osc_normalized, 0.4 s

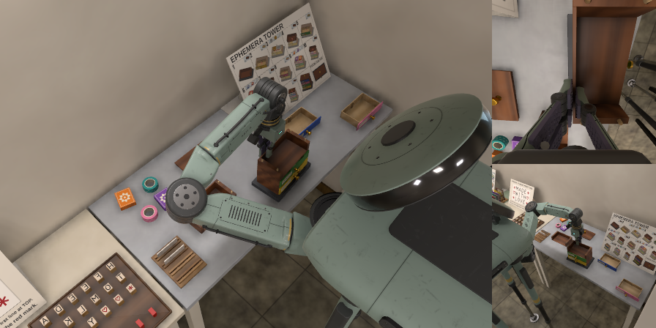R 565 -163 935, 0 0 -100, -100 -6 0, 3. Base. Camera 56 503 2005, 39 -44 -81, -74 -67 0

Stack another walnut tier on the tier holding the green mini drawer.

[0.001, 0.000, -0.009, 0.002, -0.002, 0.014, 0.71, 0.000, 0.000, 0.000]
